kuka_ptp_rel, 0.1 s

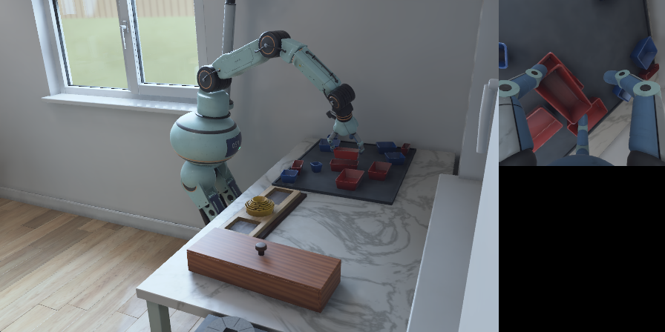R joints 15 52 67 33 65 -61, 602 -46 115, 2 48 -88, 88 41 25, 98, tips 0 -64 146, 39 22 146, -53 33 146. Torso joints 282. Base. Camera 993 -1751 700, -41 84 -36, 90 43 -4

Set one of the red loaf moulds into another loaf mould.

PTP_REL {A1 -0.19, A2 0.19, A3 0.23, A4 -0.08, A5 0.25, A6 -1.64}
GRIP(86.7)
SET_thumb({thumb_x 0.0, thumb_y -1.1, thumb_z 0.3})
SET_middle({middle_x -0.6, middle_y 1.3, middle_z 0.3})
